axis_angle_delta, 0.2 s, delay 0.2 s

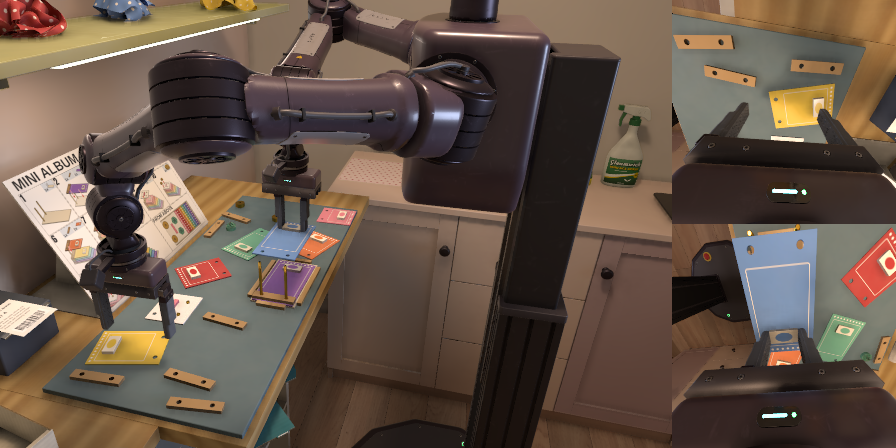R 366 -42 126, 0 -1 -100, 100 -3 0, 39. L 525 289 83, 0 0 -100, 100 4 0, 100. Base. Camera 68 868 615, 20 -87 -46, -97 -23 2

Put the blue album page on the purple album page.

right position: 0.1 0.0 -0.6; rotation: 0.40 0.24 0.89 0.3; gripper: 2.8
left position: 4.5 5.8 -2.1; rotation: 0.26 -0.29 0.92 0.9
base: 0.0 0.0 0.0
